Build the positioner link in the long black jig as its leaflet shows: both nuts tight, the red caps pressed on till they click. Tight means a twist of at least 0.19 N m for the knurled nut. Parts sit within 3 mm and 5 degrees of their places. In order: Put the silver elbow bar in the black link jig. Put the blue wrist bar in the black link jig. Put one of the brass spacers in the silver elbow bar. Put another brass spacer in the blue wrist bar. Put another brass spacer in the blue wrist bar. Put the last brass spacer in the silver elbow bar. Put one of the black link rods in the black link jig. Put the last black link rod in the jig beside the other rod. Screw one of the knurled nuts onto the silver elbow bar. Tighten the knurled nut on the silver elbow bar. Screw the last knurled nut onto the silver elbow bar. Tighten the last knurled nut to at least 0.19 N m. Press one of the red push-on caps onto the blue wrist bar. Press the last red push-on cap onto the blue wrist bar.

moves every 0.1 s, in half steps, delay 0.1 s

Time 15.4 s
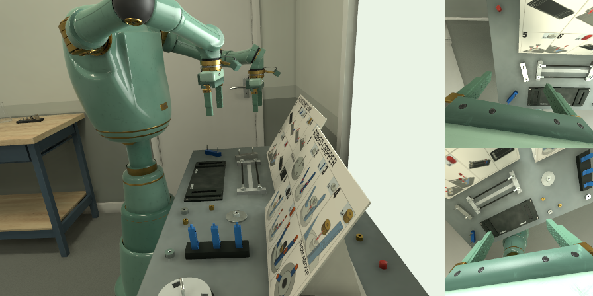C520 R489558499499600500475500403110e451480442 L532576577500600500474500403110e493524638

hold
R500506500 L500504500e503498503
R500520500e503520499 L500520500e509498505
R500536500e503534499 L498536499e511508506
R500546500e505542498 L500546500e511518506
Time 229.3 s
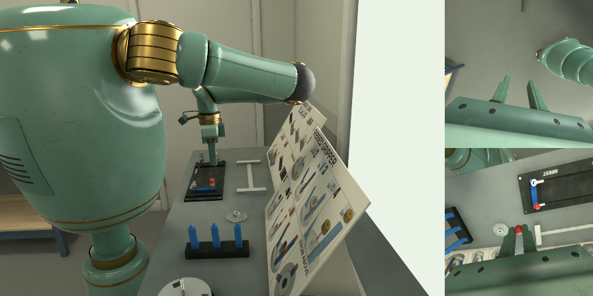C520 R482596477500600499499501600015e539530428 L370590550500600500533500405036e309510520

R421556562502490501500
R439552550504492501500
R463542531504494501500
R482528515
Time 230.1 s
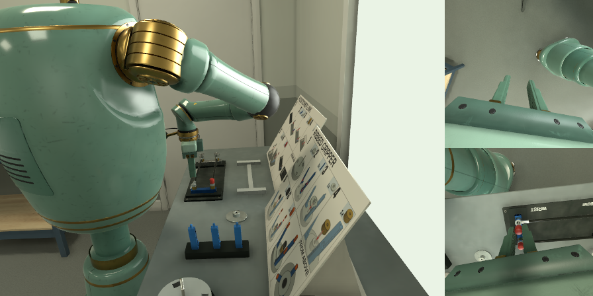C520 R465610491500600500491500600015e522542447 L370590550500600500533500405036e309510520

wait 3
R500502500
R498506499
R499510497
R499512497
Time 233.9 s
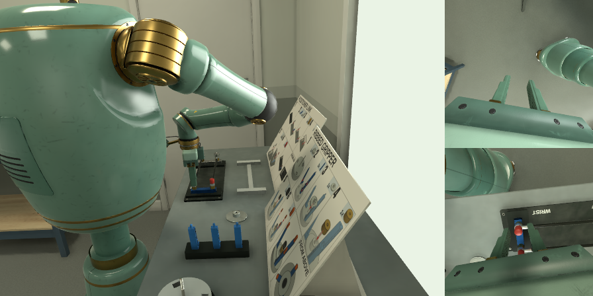C520 R465618491500600500491500600036e520545446 L370590550500600500533500405036e309510520

R504484495
R515470489
R533450474
R555436456
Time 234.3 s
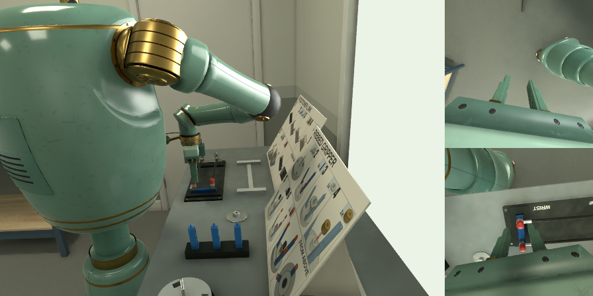C520 R468613489500600500491500600036e522543445 L370591551500600500533500405036e309510520

R576430441
R584430435
R580434436
R567446446
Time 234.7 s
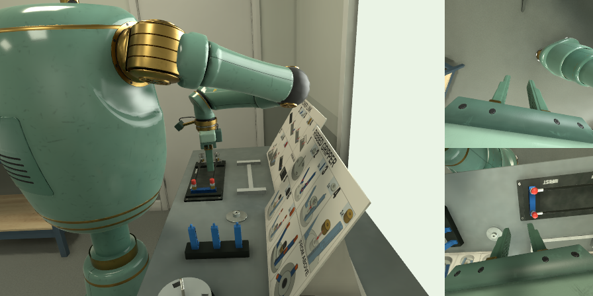C520 R484597477500600501491499600036e536532431 L370590550500600500533500405036e309510520

R548464464
R527480478
hold
R503498497
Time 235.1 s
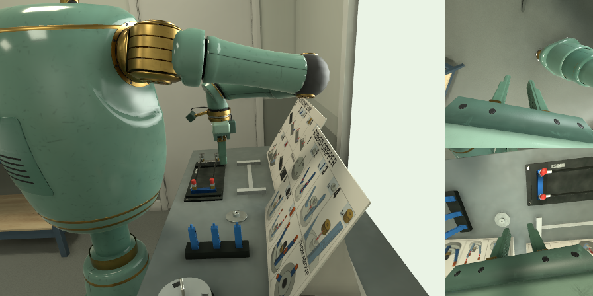C520 R493590469500600500491500600036e543525418 L370590550500600500533500405036e309510520

hold
hold
hold
hold
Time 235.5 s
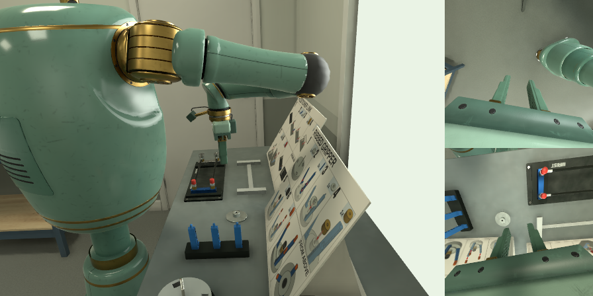C520 R493590469500600500491500600036e543525418 L370590550500600500533500405036e309510520

hold
hold
hold
hold
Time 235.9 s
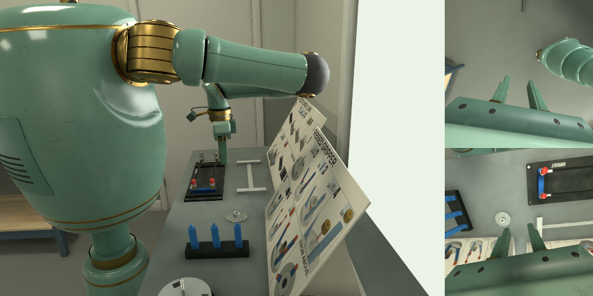C520 R493590469500600500491500600036e543525418 L370590550500600500533500405036e309510520

done
